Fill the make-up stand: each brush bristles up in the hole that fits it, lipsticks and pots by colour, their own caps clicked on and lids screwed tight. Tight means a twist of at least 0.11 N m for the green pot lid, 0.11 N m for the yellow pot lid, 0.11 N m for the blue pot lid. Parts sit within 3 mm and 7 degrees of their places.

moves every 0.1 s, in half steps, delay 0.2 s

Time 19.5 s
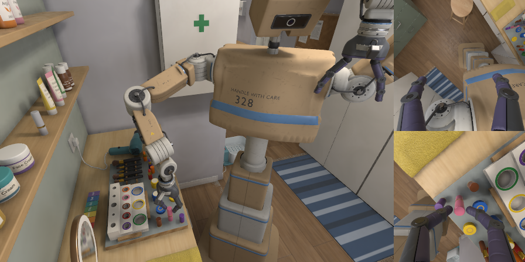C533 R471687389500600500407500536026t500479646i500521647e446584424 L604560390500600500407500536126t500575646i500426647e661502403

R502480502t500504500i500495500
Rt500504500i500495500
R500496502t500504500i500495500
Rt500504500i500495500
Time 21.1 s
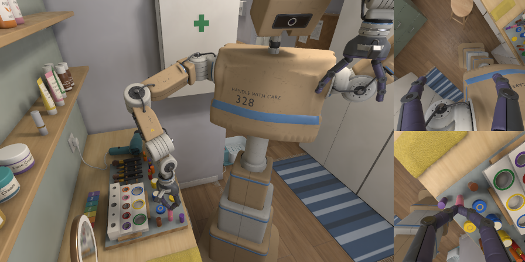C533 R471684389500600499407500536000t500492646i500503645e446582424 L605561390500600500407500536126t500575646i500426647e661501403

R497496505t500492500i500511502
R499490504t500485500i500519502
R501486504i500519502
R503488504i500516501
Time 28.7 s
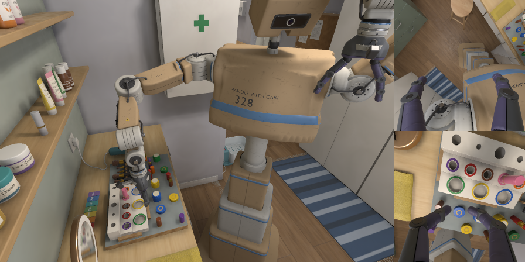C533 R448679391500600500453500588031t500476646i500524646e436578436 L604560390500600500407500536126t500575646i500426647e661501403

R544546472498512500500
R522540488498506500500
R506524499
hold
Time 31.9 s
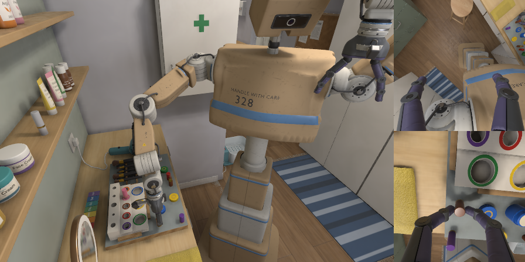C533 R460696383500600500464500593017t500483646i500517647e450591424 L604560390500600500407500536126t500575646i500426647e661501403

hold
hold
R501472504500502500500
R502446512500504500500
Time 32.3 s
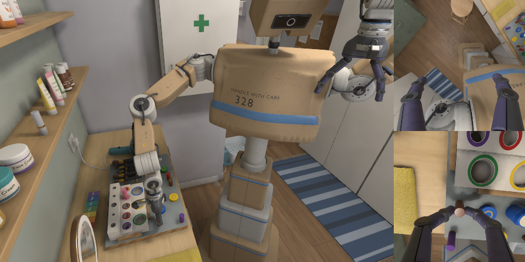C533 R460696383500600500464500593015t500484645i500516646e450591424 L604560390500600500407500536126t500575646i500426647e661501403

R504426534500512500500
R506422558500518500500
R507432582500522500500
R510448600502524500500
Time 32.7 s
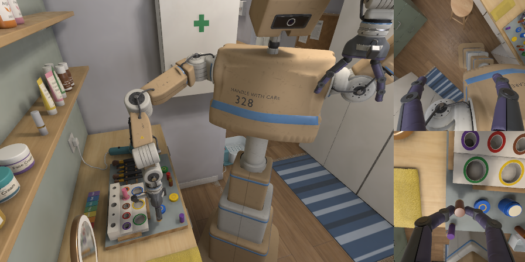C533 R460687386500600500468500595015t500484646i500516646e445586427 L604560390500600500407500536126t500575646i500426647e661501403

R510464610502524498500
R511476614502524498500e464484575
R513484617502524500500
R513490615502524500500
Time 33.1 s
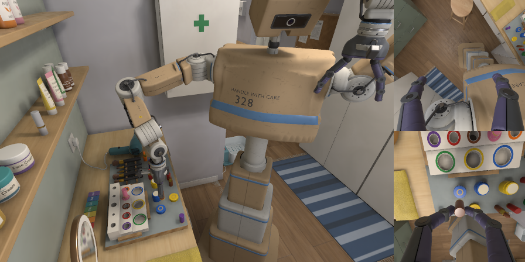C533 R462677401499600499482501598015t500484646i500516646e434581442 L604560390500600500407500536126t500575646i500426647e661501403

R512496611502522500500
R511502602502518498500
R511510577502512500500
R508516545
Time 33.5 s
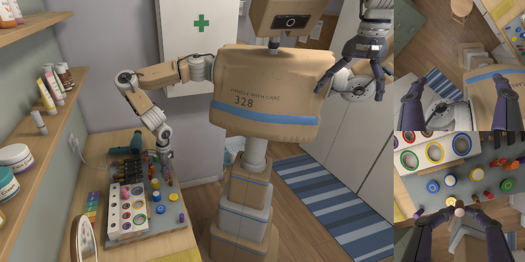C533 R464674424499600499498501600015t500484646i500516646e429579458 L604560390500600500407500536126t500575646i500426647e661502403

R504512522
hold
hold
R502498502
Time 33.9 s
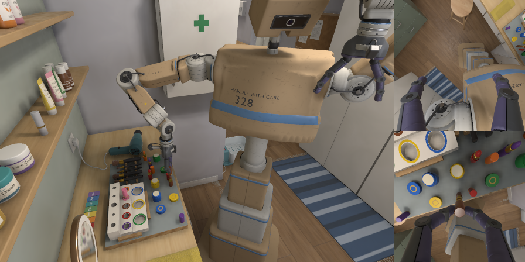C533 R465677438500600500506500600015t500484646i500516646e428580466 L604560390500600500407500536126t500575646i500426647e661502403

R502500502
R502506500
R502516498
R502526498
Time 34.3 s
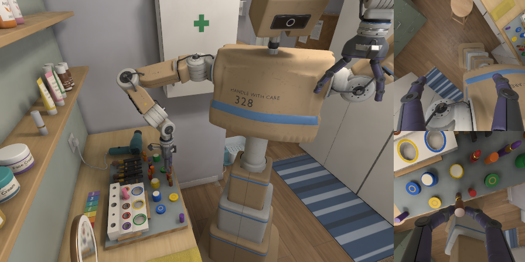C533 R465677438500600500506500600015t500484646i500516646e428581466 L604560390500600500407500536126t500575646i500426647e661502403

R502534500t500508497i500488495
R502536500t500503499i500496499
R504534501t500499500i500501500
R502518502t500497500i500503500
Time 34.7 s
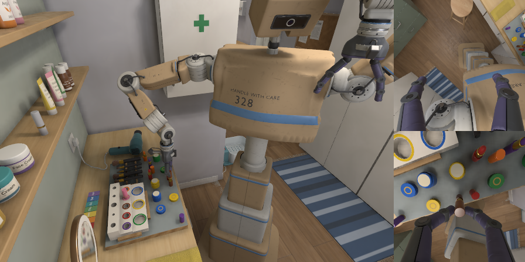C533 R465684438500600500505500600015t500484646i500516646e429583465 L604560390500600500407500536126t500575646i500426647e661502403

R502504502t500495500i500504500
hold
R502494502t500497500
R502486502
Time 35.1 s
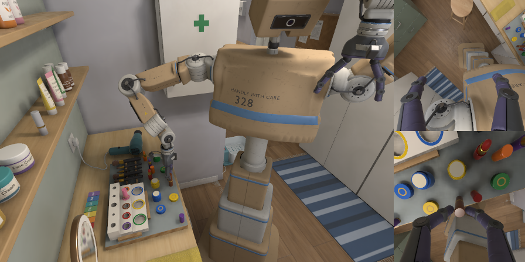C533 R465688438500600500505500600023t500480646i500520647e430586465 L604560390500600500407500536126t500575646i500426647e661502403

R502476502t500505500i500495500
R502470502t500504500
R500472500t500505500i500495500
R500482500t500505500i500495500
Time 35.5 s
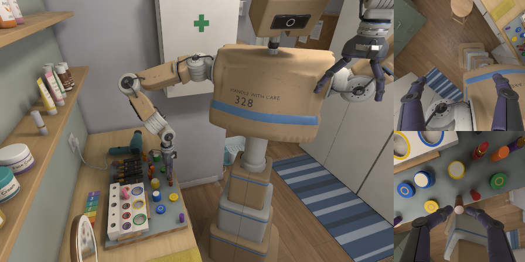C533 R465685438500600500505500600022t500481646i500519647e429585465 L604560390500600500407500536126t500575646i500426647e661502403

R502492502i500495500
Rt500504500i500495500
Rt500505500i500495500
Ri500495500
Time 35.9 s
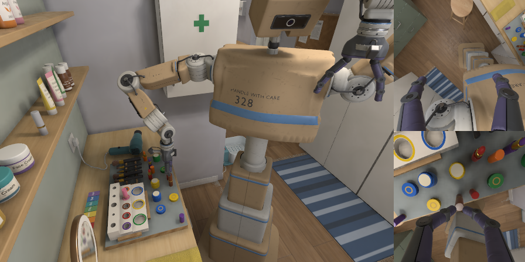C533 R465682438500600500505500600010t500486646i500513647e429583466 L604560390500600500407500536126t500575646i500426647e661502403

Rt500505500i500495500
Rt500505500i500495500
R504498499t500501500i500498499
Rt500504498i500493497
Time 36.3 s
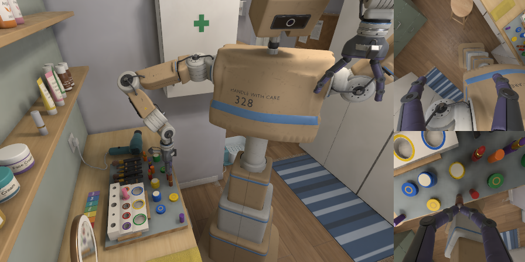C533 R465682438500600500505500600000t500492646i500508647e429583466 L604560390500600500407500536126t500575646i500426647e661502403

Rt500508496i500487494
Ri500488495
Rt500503499i500495498
R502500502t500502499
R502504502
R501510504
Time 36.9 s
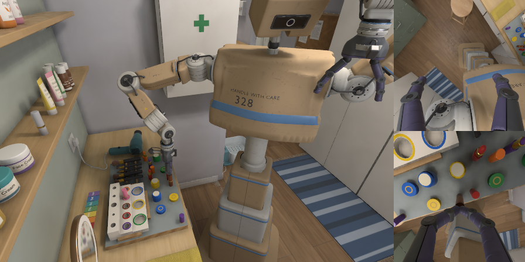C533 R465682438500600500505500600000t500494645i500506646e429583465 L604560390500600500407500536126t500575646i500426647e661502403

R501516504i500496498
R501522506t500504498i500493497
R499526508t500509497i500488495
R499528508t500511496i500484493
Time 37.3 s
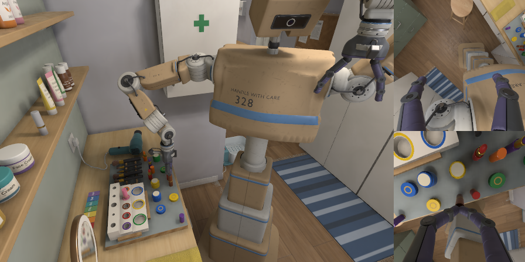C533 R465683437500600500505500600000t500492645i500506646e429584466 L605560390500600500407500536126t500575646i500426647e661502403

R498528511502500498500
R500518510t500508497i500487495
R499504508t500498500i500499499
R501494506t500487502i500513502e500494488
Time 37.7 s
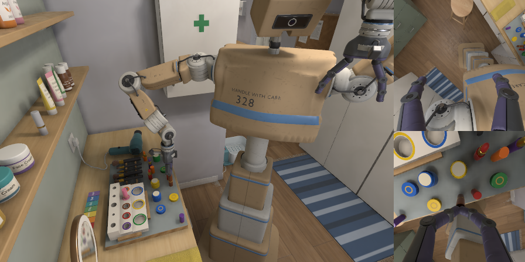C533 R466684437500600498505502600000t500494644i500505645e429584466 L605561390500600500407500536126t500575646i500426647e661502403

R500488502t500483502i500518502
R502486502t500485502
Rt500493500
Rt500498500
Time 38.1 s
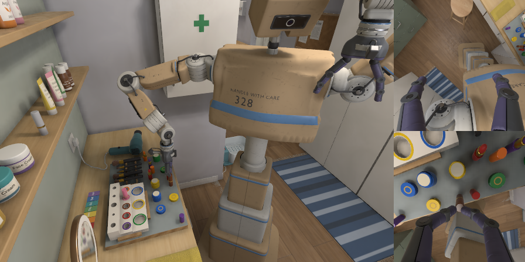C533 R465683438500600499505501600014t500483646i500514646e429583466 L604560390500600500407500536126t500575646i500426647e661502403

Ri500501500
hold
R502504500
R502516500
R502524502
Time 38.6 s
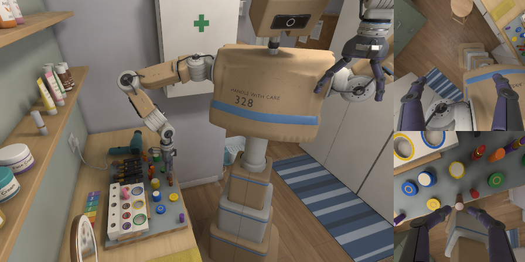C533 R465682438500600500505500600030t500476646i500523647e429582466 L604560390500600500407500536126t500575646i500426647e661502403

R503526504
R502520502
hold
hold
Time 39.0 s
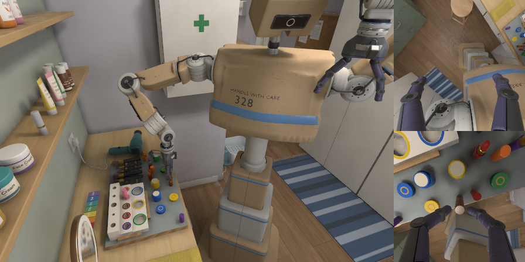C533 R465687438501600500505500600030t500476646i500523647e429585465 L604560390500600500407500536126t500575646i500426647e661502403

hold
Rt500505500i500494500
hold
Rt500505500i500494500
Rt500505500i500494500
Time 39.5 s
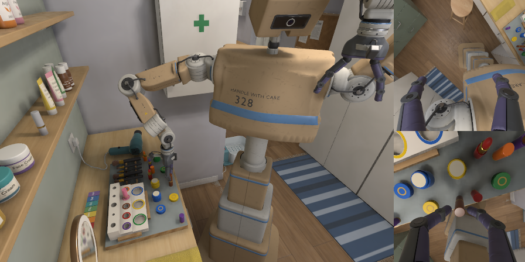C533 R465688438500600500505500600028t500477646i500522647e430586465 L604560390500600500407500536126t500575646i500426647e661502403

Rt500502499i500496499
Rt500506498i500491497
Rt500510496i500485493
Rt500511496i500484493
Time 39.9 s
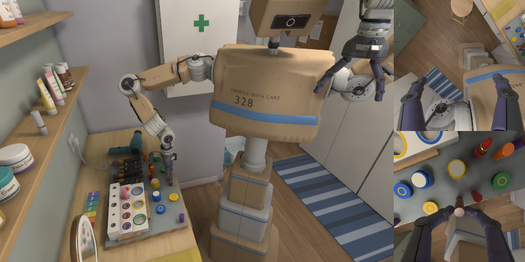C533 R465688438500600500505500600018t500482646i500517647e430586465 L604560390500600500407500536126t500575646i500426647e661502403

Rt500511496i500484494
hold
hold
R498474498500502500500
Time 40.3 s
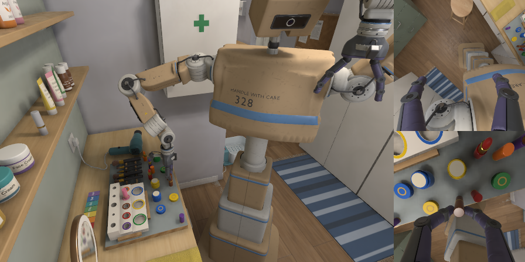C533 R465688438500600500505500600015t500483646i500515646e430586465 L604560390500600500407500536126t500575646i500426647e661502403

R490450491
R471440474500506500500
R450444456500508502500
R429458441500512502500
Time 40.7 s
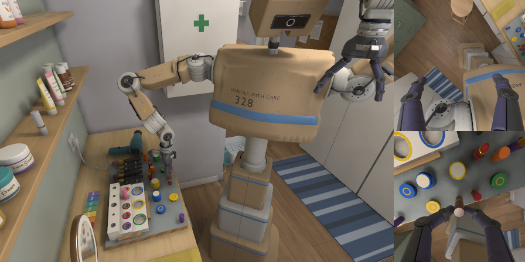C533 R464684437501600500506500600015t500483646i500515646e429583466 L604560390500600500407500536126t500575646i500426647e661502403

R420474432500512500500
R413486427500512500500
R415492427500512500500
R413496427500512502500
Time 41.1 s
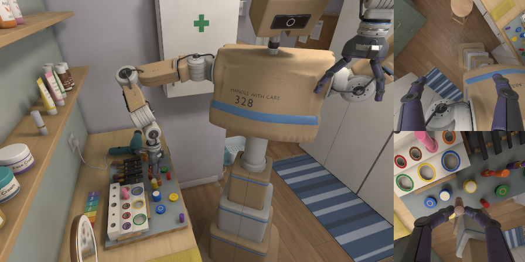C533 R451675426500600500514500599015t500483646i500515646e428577465 L604560390500600500407500536126t500575646i500426647e661502403

R417498429500512502500e511496441
R420502432500510502500
R427506439498508502500
R448518456498506502500
